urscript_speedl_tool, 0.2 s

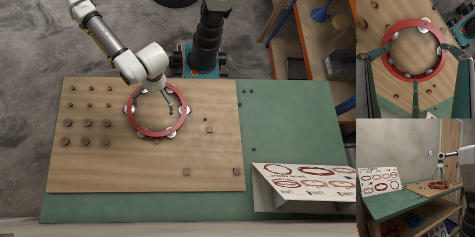R -39 916 401, 0 100 0, 95 0 32, 152, tips 0 -81 200, 71 41 200, -72 42 200. Base. Camera 1020, 5 94 33, 100 -6 0

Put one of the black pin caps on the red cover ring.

speedl(in_tool([0.093, -0.008, 0.011, 0.00, 0.00, -0.20]), a=5)
rq_move(62)
set_thumb([0.000, 0.039, 0.000])
set_index([-0.032, -0.016, 0.000])
set_middle([0.032, -0.018, 0.000])
set_base([0.000, 0.000, 0.00])
